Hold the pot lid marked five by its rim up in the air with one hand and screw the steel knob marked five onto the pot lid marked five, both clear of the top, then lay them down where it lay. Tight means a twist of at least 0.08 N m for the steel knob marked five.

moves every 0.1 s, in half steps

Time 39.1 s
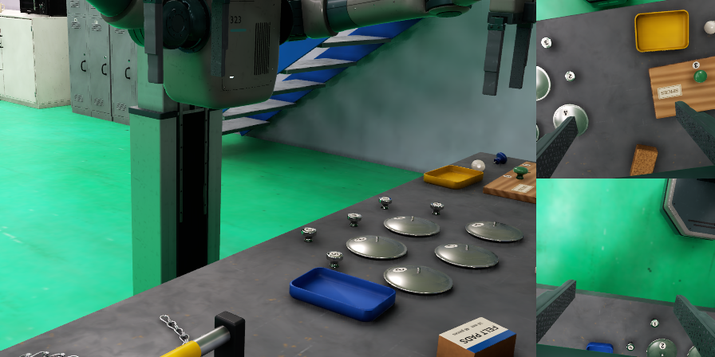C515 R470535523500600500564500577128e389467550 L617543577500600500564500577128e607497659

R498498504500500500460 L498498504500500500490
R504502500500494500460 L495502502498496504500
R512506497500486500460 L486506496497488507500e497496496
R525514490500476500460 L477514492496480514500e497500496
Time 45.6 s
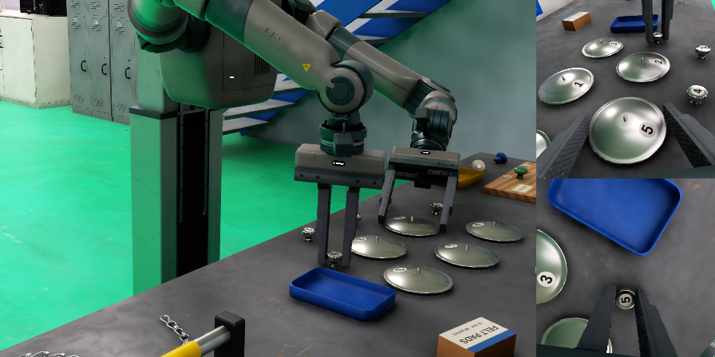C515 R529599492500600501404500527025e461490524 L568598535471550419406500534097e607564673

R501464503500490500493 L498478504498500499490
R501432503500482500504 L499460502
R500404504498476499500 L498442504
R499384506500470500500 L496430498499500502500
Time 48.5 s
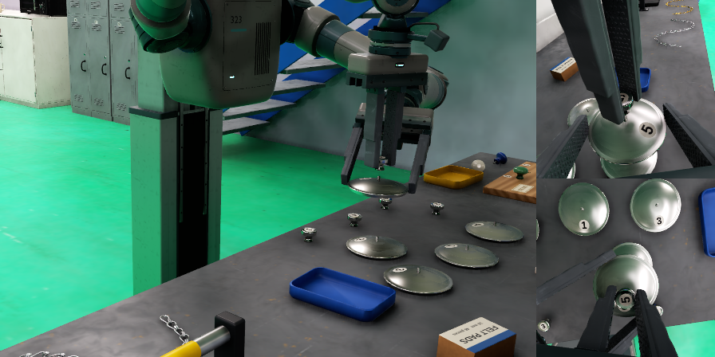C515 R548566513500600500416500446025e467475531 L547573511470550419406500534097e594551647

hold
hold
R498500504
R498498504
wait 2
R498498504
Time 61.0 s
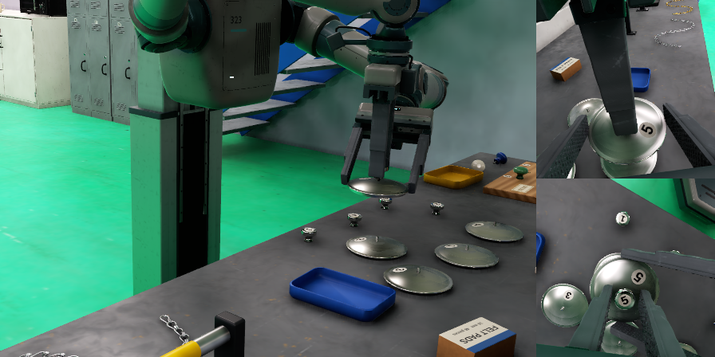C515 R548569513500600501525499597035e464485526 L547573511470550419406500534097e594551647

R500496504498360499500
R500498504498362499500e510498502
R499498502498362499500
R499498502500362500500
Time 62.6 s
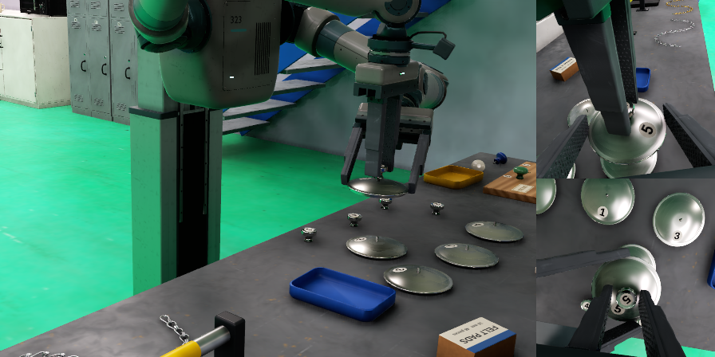C515 R548569513500600500440500420035e465487526 L547573511470550419406500534097e594551647

hold
hold
R498498504500546500485e511478510
R498498504498592499500
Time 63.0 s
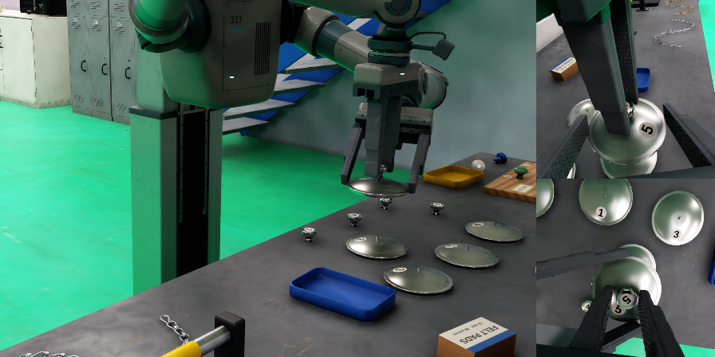C515 R548569513500600500437500422034e465486526 L547573512470550419406500534097e594551647

R498496504498632499500
R500496504498644499500
R499496502500644500500
R499496502500642500493
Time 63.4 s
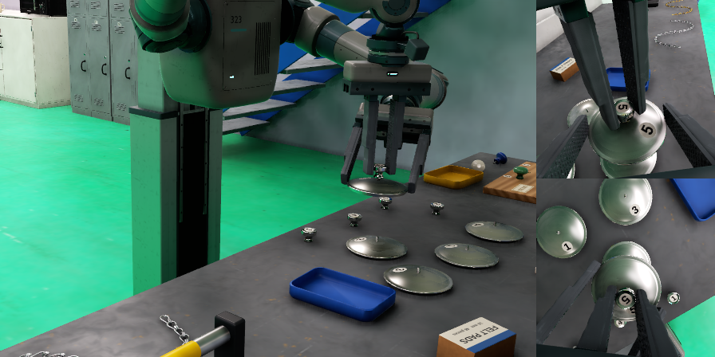C515 R548569514500600500400500495025e466480528 L547573512470550418406499534097e594551647

R499496502500642500504e515486510
R498496504499644502500
R498496504499648502500 L500498504499500497500
R498496504501650503500
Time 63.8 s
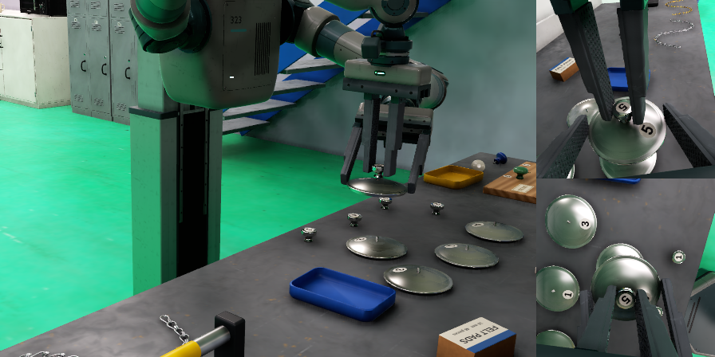C515 R548569513500600500427500569025e467476530 L547573512470550419406500534097e594551647

R498496504500650500500
R498496504500650500500
R498496504500650500500e519486511
R498496504502650501500e515496505
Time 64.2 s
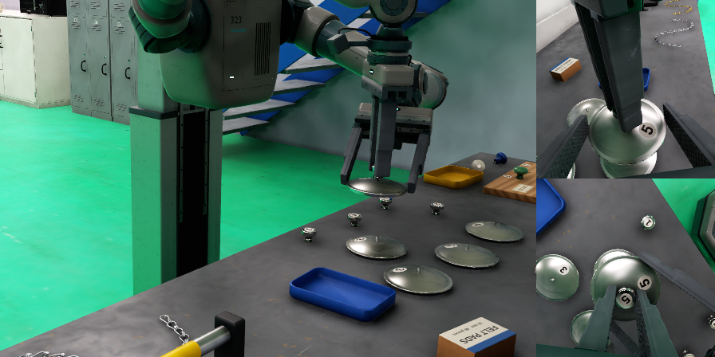C515 R548569514501600500502500600025e469471533 L547573512470550419406500534097e594551647

R498496504502650501500e511504501
R498496504502650501500e509506500
R498498504502650501500e507508499
R498496504500650500500e507506499
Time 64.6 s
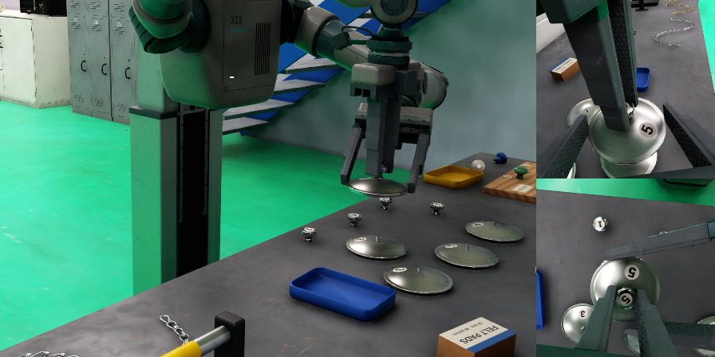C515 R548569513500600500576500565025e470471533 L547573512470550419406500534097e594551647

R498496504500650500500e507506499
R498496504500650500500e507506499
R498496504500650500500e508508497
R498496504500650500500e508508497
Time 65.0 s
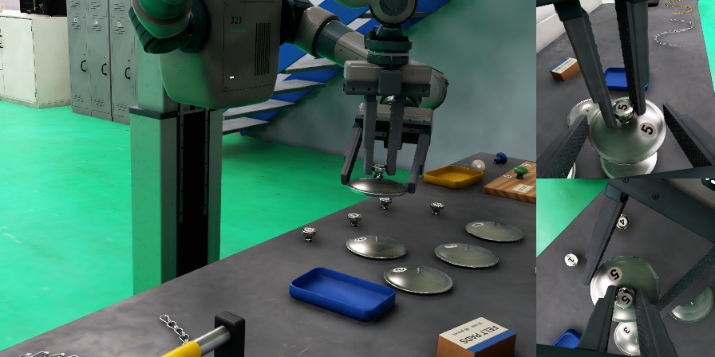C515 R548569513501600500599499488025e469471533 L547573512470550418406500534097e594551647

R498496504500650500500e508506497
R498498504502650501500e509506500
R498496504502650501500e509506500
R498496504502646501500e509506500
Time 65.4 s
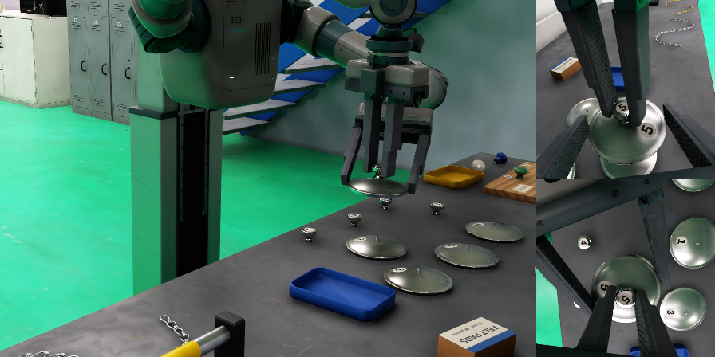C515 R548569513501600500558500418025e470471533 L547573512470550419406500534097e594551647

R500496504500612500500e507506499 L499496502
R500496504500566500500
hold
hold
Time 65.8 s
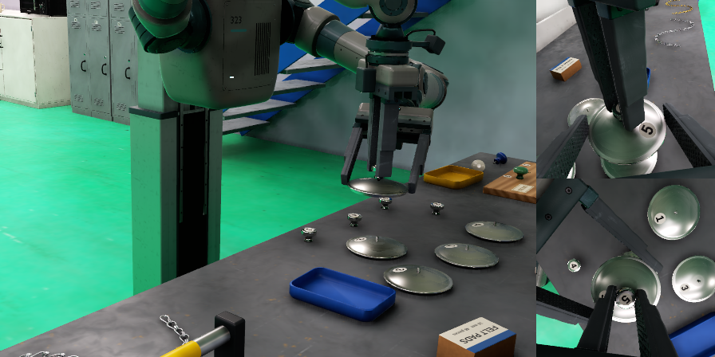C515 R548569513501600500523500403025e469471533 L547573512470550419406500534097e594551647

hold
hold
R500496504500458500510
R500496504500414500500
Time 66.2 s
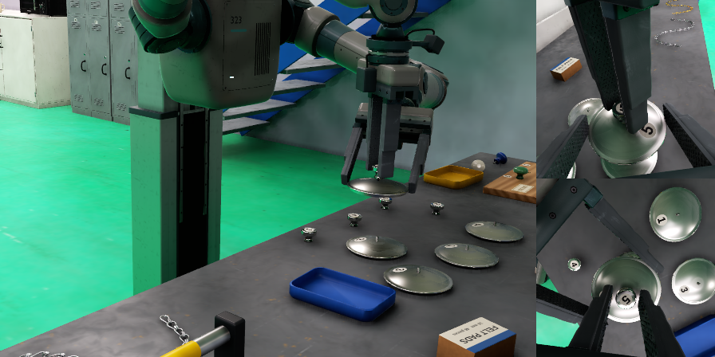C515 R548569514501600500526500403034e469471533 L547573512470550419406500534097e594551647

R498498504499378502500
R499500502500364500500
R499498502500360500500
R499498502500360500500e494542480
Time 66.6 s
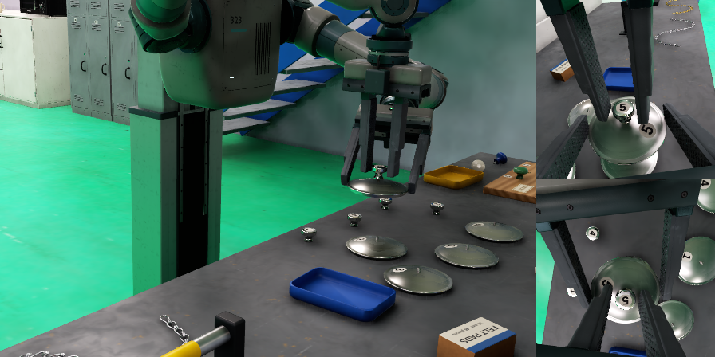C515 R548569513501600500582499443035e467475531 L547573511470550418406500534097e594551647

R498498504500360500500
R498498504500360500500
R498498504500360500500
R498496504500360500500
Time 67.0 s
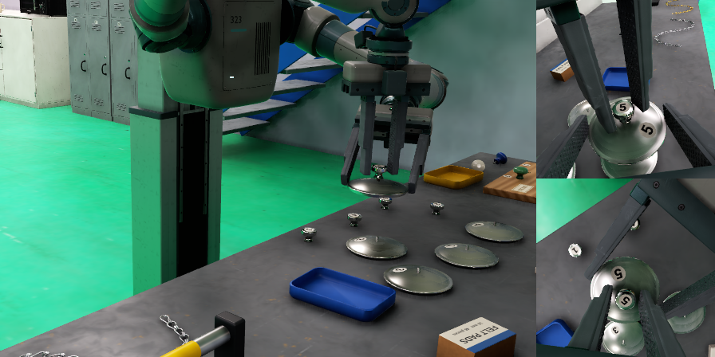C515 R548569514500600501596499527035e465481528 L547573511470550418406500534097e594551647

R501498503500360500500
R501496503500360500500e502532490
R499498502499360502500
R499498502498360499500
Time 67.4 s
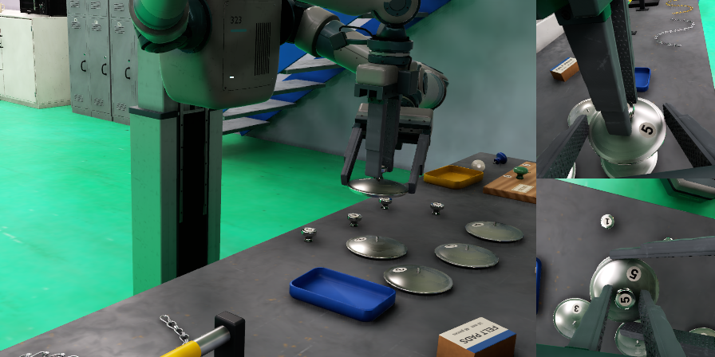C515 R548569513500600501549500587035e465485526 L547573512470550418406500534097e594551647

R498498504498360499500
R500498504500360500500
R500498504500360500500
R501496503500360500500e509506500
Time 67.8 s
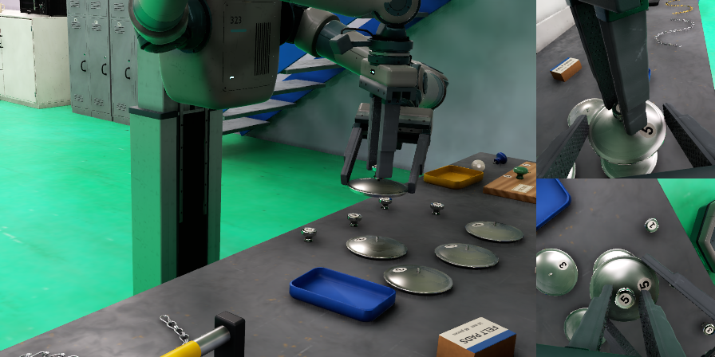C515 R548569514500600500483500599035e464487526 L547573512470550418406500534097e594551647

R499498502500360500500
R498498504500360500500e508500502
R498498504500360500500
R500496504500360500500e508500502
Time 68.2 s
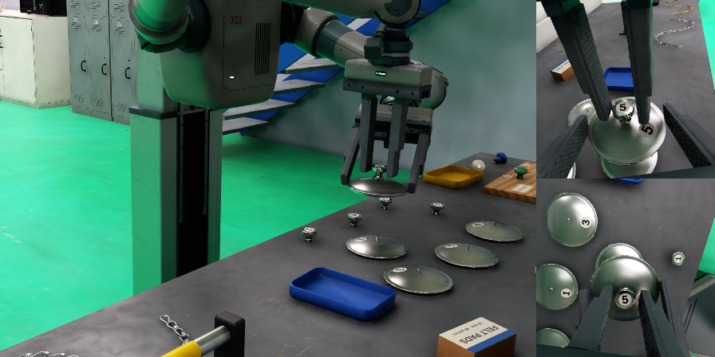C515 R548569514500600500413499550035e464487526 L547573512470550418406500534097e594551647

R501496503498358499500
R501496503498358499500e506500501
R498498504500360500500
R498498504500360500500e506502501
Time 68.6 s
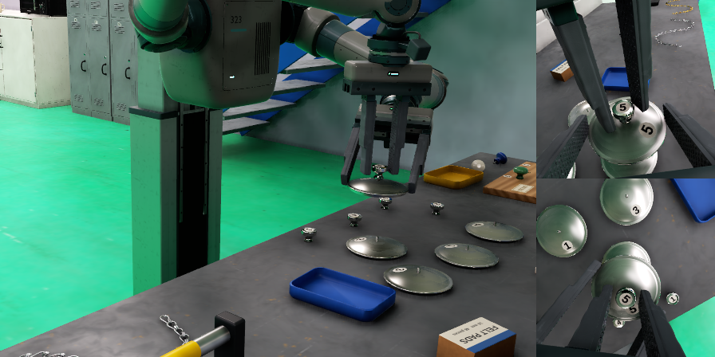C515 R548569514500600500403500474035e464487526 L547573512470550418406500534097e594551647

R498498504500360500500
R499498502500366500500e506502501
R501496503500402500500
hold
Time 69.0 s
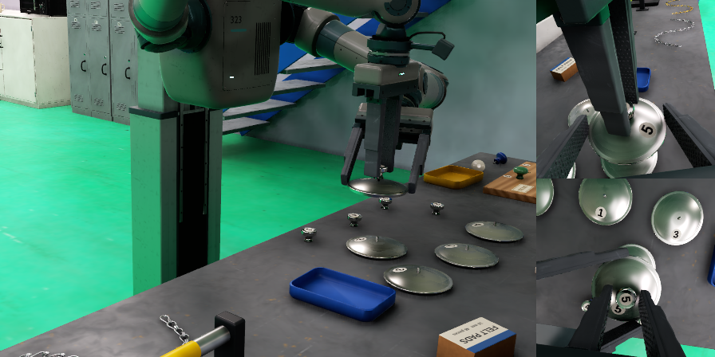C515 R548569513500600500441500419035e464487525 L547573511470550418406500534097e594551647

hold
R498498504
hold
hold
R499498502500544500485
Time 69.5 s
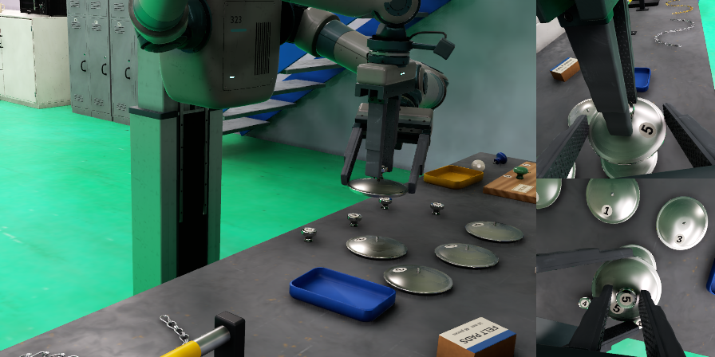C515 R548569514500600500445500417035e464487525 L547573511470550418406500534097e594551647

R501496503500586500500
R501496503500622500500
R500496504500636500500
R498496504498640499500 L498496504500500500500
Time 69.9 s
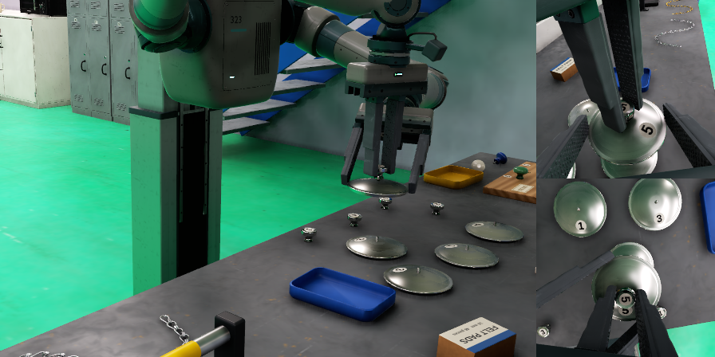C515 R548569513500600500409500458025e465484527 L547573511470550418406500534097e594551647

R498498504498640499493
R499496502499640502504
R499498502499640502500e517484510
R501496503499640502500
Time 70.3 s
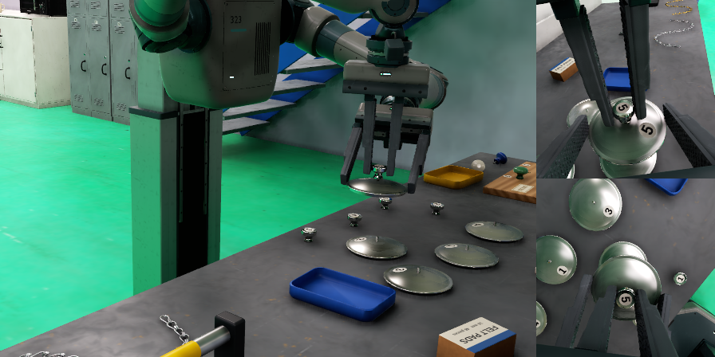C515 R548569513500600500406500534025e466480528 L547573511470550419406500534097e594551647

R498498504499640502500
R498496504500640500500
R498496504500640500500
R498496504502642501500
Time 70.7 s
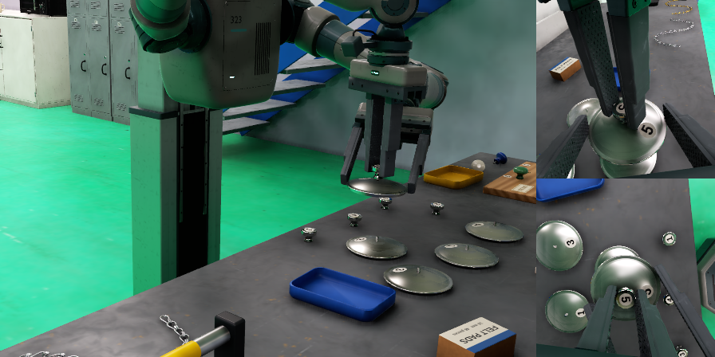C515 R548569513500600500457501590025e467476530 L547573512470550419406500534097e594551646

R498498504502642501500
R498498504502642501500
R498498504500640500500e517488510
R498496504500640500500e514498504
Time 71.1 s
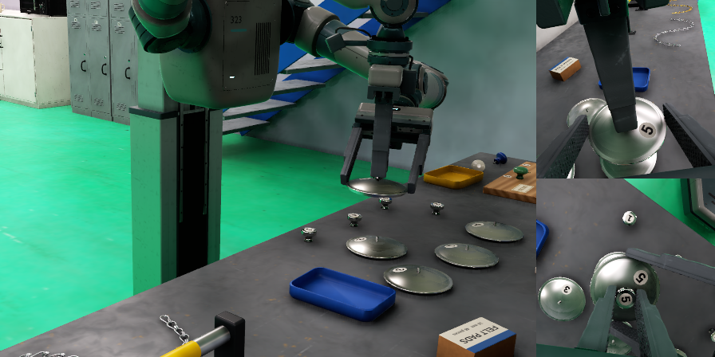C515 R548569513500600500534500594025e470471533 L547573512470550419406500534097e594551646

R500496504500640500500e509506500
R498498504502640501500e508510497
R500498504502640501500e508510497
R500498504500640500500e507506499
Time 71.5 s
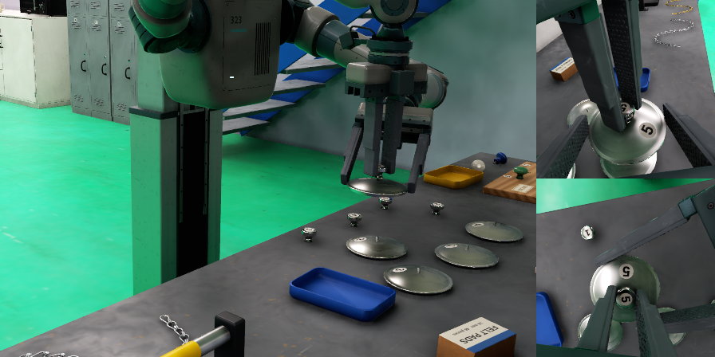C515 R548569513500600500590500543025e470471533 L547573512470550419406500534097e594551647

R500498504500640500500e507506499
R497498505500640500500e507504499
R497498505500640500500e507506499
R498498504500640500500e507506499
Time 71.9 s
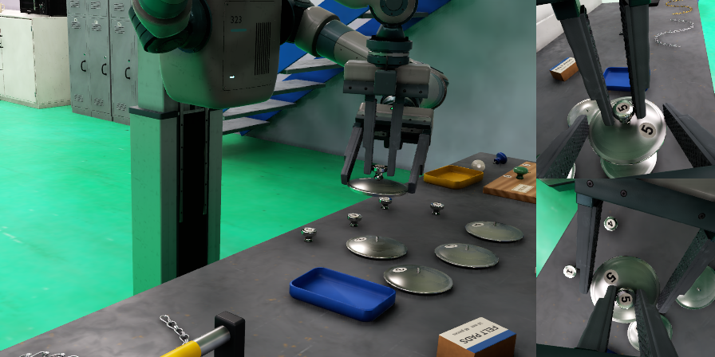C515 R548569513501600500595499467025e469471533 L547573512470550419406500534097e594551647

R498498504500640500500e509506500
R500496504502640501500e510508498
R500496504502634501500e510508498
R500496504502598501500
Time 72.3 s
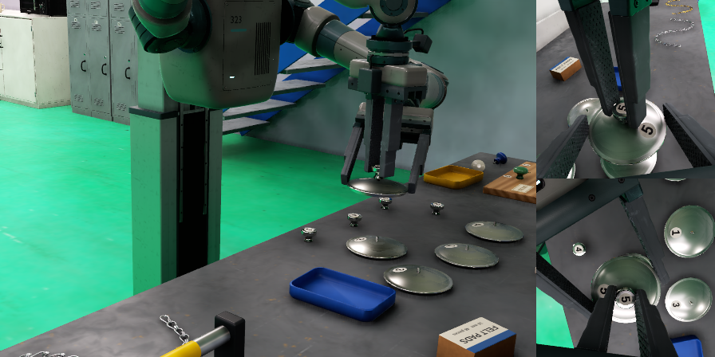C515 R548569513500600500545500411025e470471533 L547573512470550419406500534097e594551647

R500498504500556500500
hold
hold
hold
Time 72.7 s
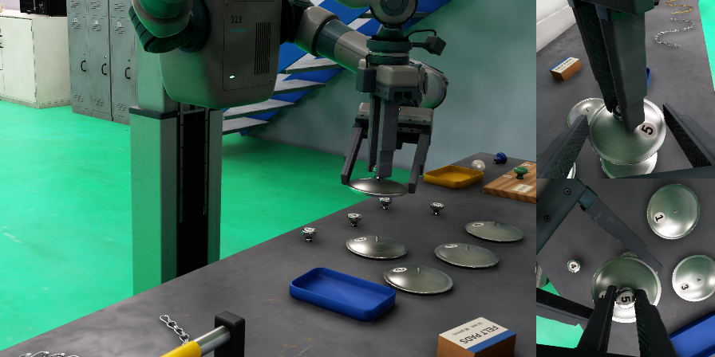C515 R548569513500600500522499402025e470471533 L547573512470550419406500534097e594551647

hold
R500498504500456500510
R500498504500412500500
R498498504502376501500
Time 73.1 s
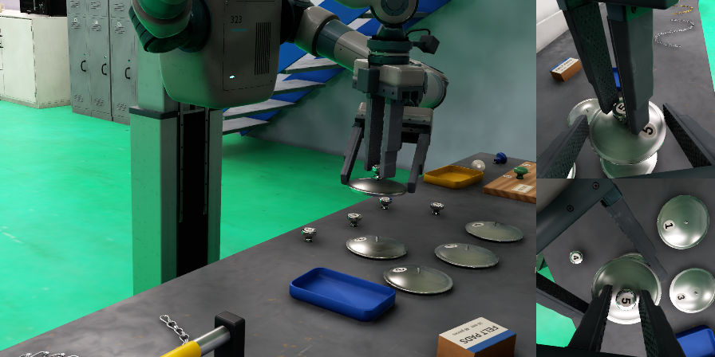C515 R548569514500600500547499412035e469472533 L547573511470550419406500534097e594551647

R499498502502364501500
R497496501500360500500e492540480
R499498502500360500500
R498498504500360500500
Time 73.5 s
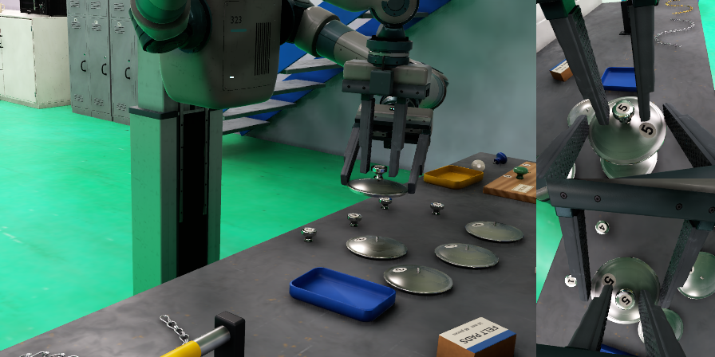C515 R548569513500600500595500470035e467477530 L547573511470550419406500534097e594551647

R498498504500360500500 L500496504
R500498504500360500500e498536486
R499496502500358500500
R498498504500358500500
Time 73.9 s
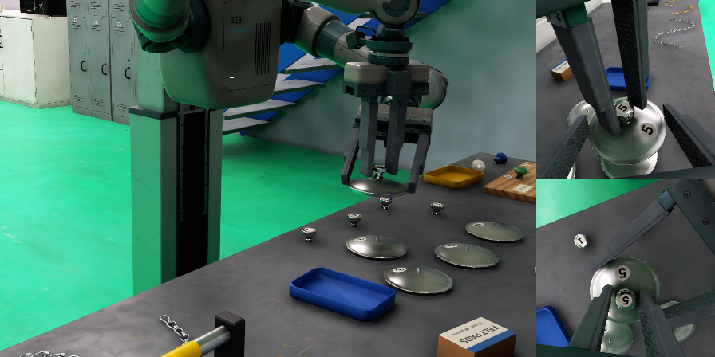C515 R548569513500600500589500546035e465482528 L547573512470550419406500534097e594551647

R499496502500358500500
R500498504500360500500
R501498503500360500500e502530490
R500498504500360500500
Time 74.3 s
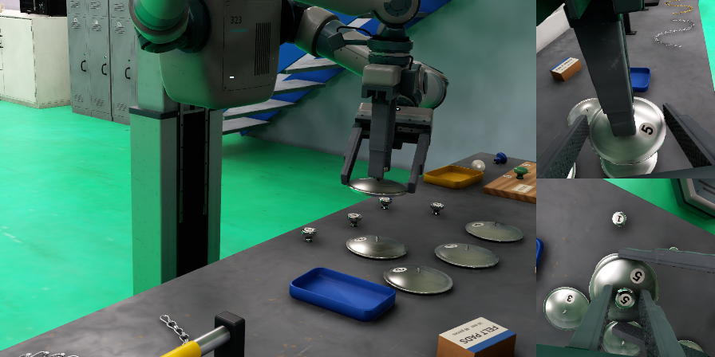C515 R548569514500600501530499595035e465485526 L547573512470550419406500534097e594551647

R499498502500360500500
R499498502500360500500e507510499
R498498504500360500500
R500498504498358499500e508500502
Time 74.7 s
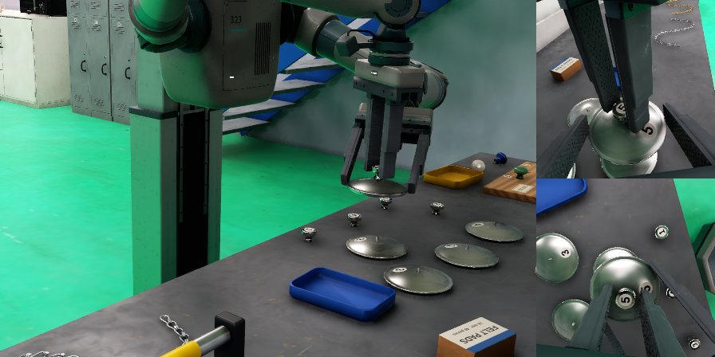C515 R548569513500600501455499589035e464487525 L547573512470550419406500534097e594551647

R500496504498358499500
R499496502500358500500e508500502
R499496502500360500500
R499498502500360500500e508500502
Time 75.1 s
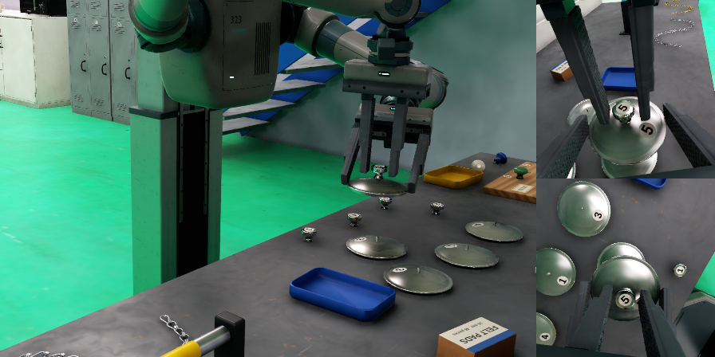C515 R548569513500600500405500530035e464487526 L547573512470550419406500534097e594551647

R500498504500360500500
R500498504500358500500e506502501
R500496504500358500500
R499498502500358500500e506502501
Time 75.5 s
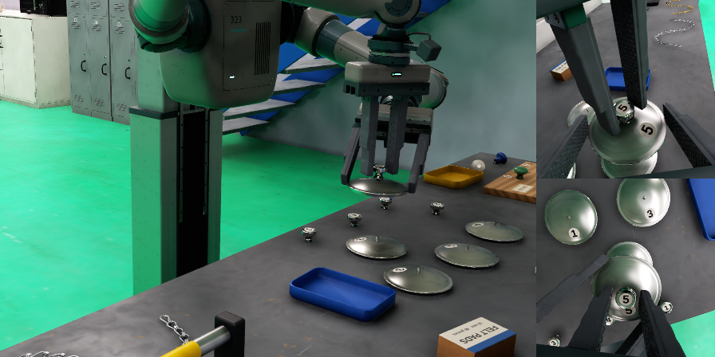C515 R548569514500600500411500454035e465487526 L547573512470550419406500534097e594551647

R499498502500366500500
R499498502500404500500
R500496504500446500500
hold
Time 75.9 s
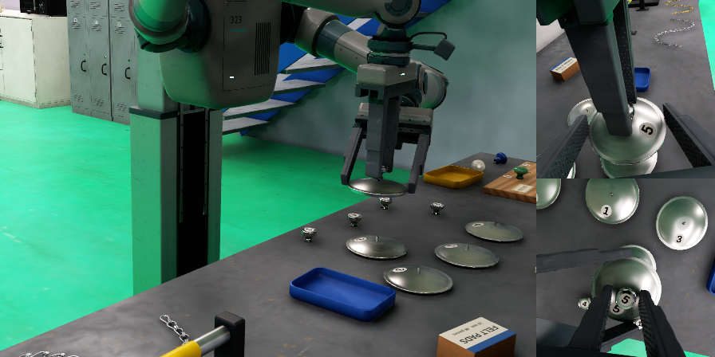C515 R548569513500600500445500416035e464487525 L547573512470550419406500534097e594551647

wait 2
R499498502
hold
R499498502500524500485
R498498504500564500500
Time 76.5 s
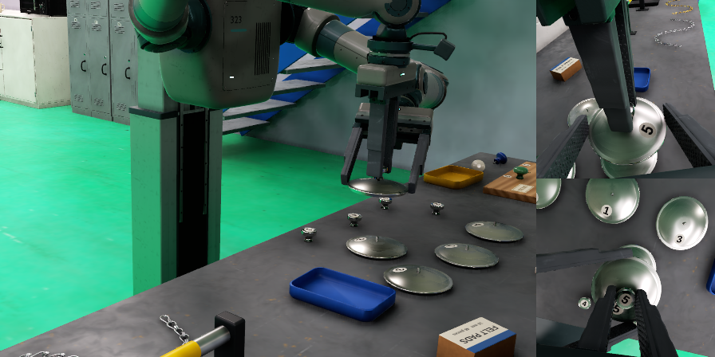C515 R548569513500600500442500419025e464487525 L547573512470550419406500534097e594551647

R500496504500604500500
R500496504498628499500
R500496504498638499493
R498496504498640499504
